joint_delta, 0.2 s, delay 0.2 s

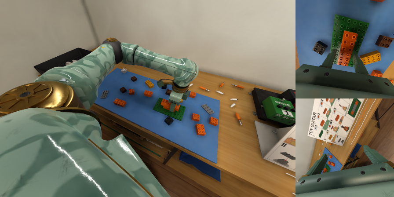R joints 78 117 -38 137 -88 70 -137, 385 -378 298, 64 19 -74, -36 -78 -51, 110. L joints 98 46 -93 113 115 -102 29, 476 195 51, 1 0 -100, 94 35 1, 51. Torso joints 233. Base. Head 47 49. Camera 165 57 463, 44 48 -75, 74 -68 0

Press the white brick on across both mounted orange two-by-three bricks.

R499499501501499500502500 L536612511558551468464500 B500500500
